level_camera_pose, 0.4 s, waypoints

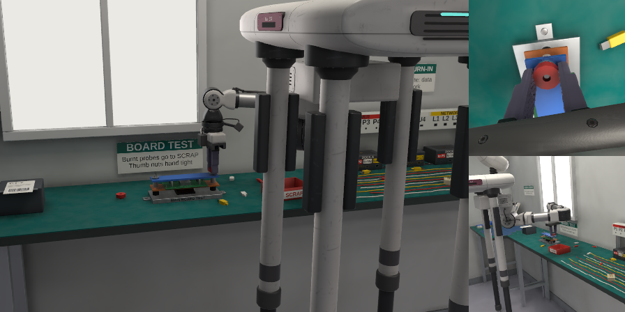R -66 433 1625, 0 100 0, 38 0 -92, 27. Base. Camera 520, 0 23 97, 100 -1 0
R483608656500600500538500408027 B500500500

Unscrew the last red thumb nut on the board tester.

R484608656500600501598500478000
